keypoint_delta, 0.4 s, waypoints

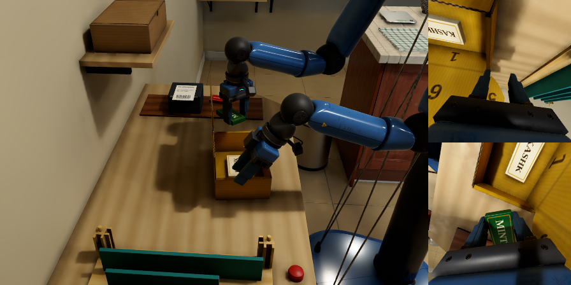R 66 647 1070, 0 100 1, -82 0 -58, 53. L 64 636 774, -56 83 -2, 3 0 -100, 40. Base. Camera 755, 0 57 82, 100 0 0

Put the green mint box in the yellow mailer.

R501502384507501467491500529 L500500500 B500500500
